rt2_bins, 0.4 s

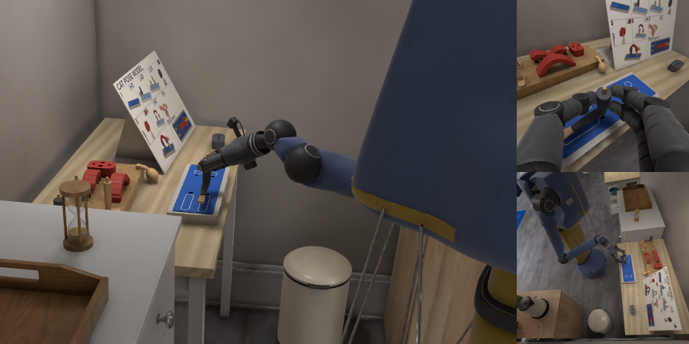R 703 -143 128, 84 -6 -55, -7 -100 1, 19, tips 0 -21 176, 15 20 178, -15 20 178. Base. Camera -240 1052 801, 50 -76 -41, -82 -57 6

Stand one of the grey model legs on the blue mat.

0 128 126 123 129 134 126 248 128 128 128 128 128 128 128 128 128 128 128 128
